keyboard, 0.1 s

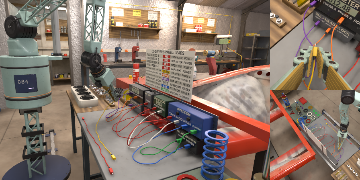R -130 342 1229, 33 79 51, 83 1 -55, 11. Camera 483, 0 23 97, 100 -1 0

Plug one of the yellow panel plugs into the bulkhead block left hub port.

> d15 r6 s2 e4 x11
